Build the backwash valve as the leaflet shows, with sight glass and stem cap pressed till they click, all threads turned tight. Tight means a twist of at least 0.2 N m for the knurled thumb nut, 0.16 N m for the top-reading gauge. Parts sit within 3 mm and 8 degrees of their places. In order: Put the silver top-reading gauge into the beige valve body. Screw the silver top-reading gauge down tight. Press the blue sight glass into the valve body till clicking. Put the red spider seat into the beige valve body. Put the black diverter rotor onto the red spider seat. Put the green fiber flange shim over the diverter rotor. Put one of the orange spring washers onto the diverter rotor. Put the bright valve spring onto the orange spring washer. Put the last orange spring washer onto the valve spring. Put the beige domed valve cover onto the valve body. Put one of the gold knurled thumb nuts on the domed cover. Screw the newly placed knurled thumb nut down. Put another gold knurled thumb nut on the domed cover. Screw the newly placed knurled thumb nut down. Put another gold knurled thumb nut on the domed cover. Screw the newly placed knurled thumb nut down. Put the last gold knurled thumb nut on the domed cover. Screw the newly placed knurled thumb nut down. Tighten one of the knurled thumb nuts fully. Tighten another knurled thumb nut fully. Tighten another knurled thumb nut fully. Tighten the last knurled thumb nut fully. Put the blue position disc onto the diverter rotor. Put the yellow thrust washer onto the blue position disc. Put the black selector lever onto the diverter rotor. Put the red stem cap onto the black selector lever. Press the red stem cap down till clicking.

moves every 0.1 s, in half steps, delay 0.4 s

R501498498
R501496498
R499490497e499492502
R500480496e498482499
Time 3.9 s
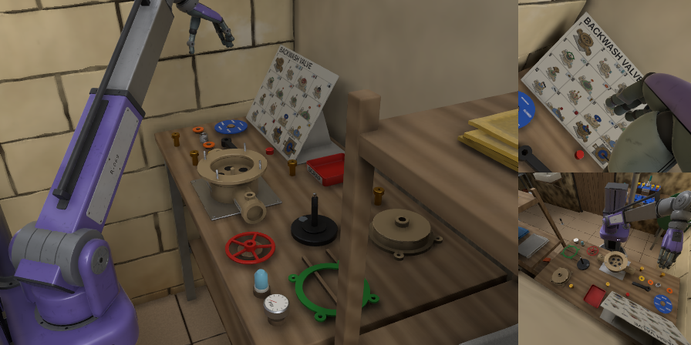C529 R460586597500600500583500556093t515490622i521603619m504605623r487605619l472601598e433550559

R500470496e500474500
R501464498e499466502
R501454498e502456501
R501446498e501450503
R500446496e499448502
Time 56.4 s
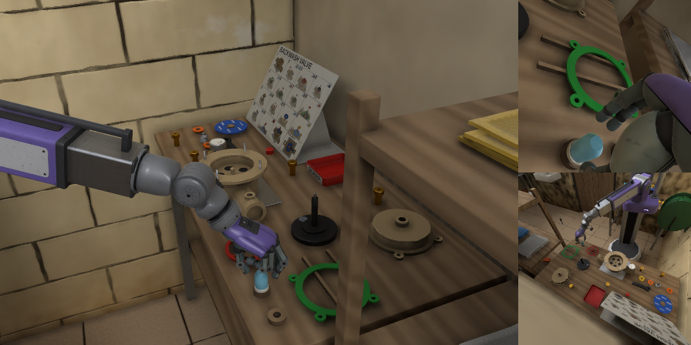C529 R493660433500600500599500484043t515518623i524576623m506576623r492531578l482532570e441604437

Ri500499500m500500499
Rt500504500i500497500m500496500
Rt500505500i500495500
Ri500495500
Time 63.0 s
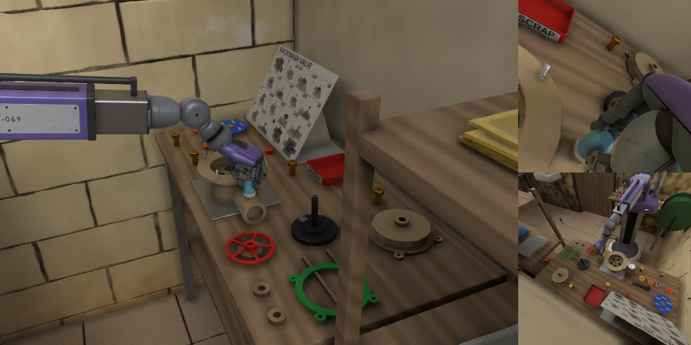C529 R487647502501600502600499502016t515531621i525563623m505562622r492529564l483531557e436594489

R501496498
R501494498
hold
hold
Rt504530486i497483495m500485493r500500499
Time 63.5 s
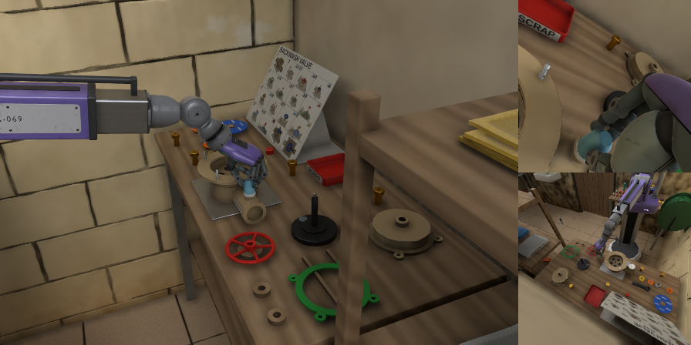C529 R487647502500600502600500502017t515531621i525563623m505562622r492529564l483531557e435593489

Rt500501500i500501500m500501500r500500501l501500500
Rt500499500r499500500l499500500
Rr500500499l499500500
Rt500500499i499500500m500500499r500500499l500500501
Ri500501500m500501500l501500500
Rt500497499i500505500m500505500r500500501l501500501
Rt500493499i500509499m501509500r500501507l500500506
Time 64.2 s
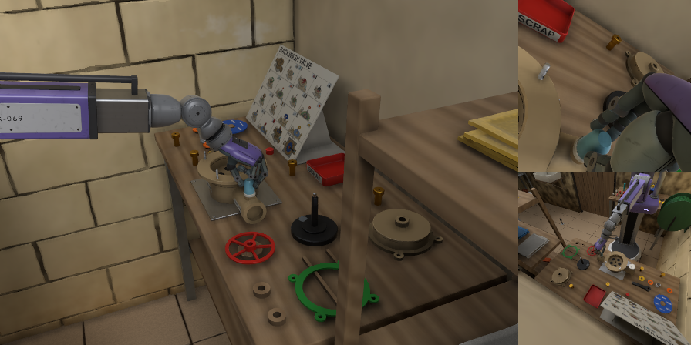C529 R487647502500600502600500502022t515528622i525565623m505564623r492529565l482531557e436592489

Rt500491500i499510500m501510500r499501506l500499508
Rt500495501i499505500m501506500l500501509
Rt500499501m501502500r499501503l500501503
Rr500501503l500501502
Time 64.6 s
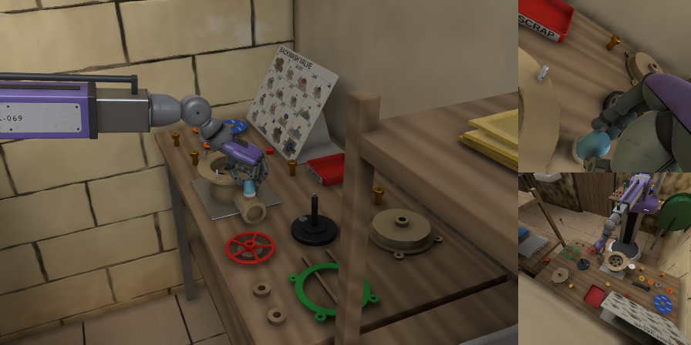C529 R487647502500600502600500502029t515525621i525569623m505569623r492529566l483531558e436592489

Rr500501503l500501502
Rr500501503
Rr500501503l500501502
Rl500501502
R498490499r500500502l500501504
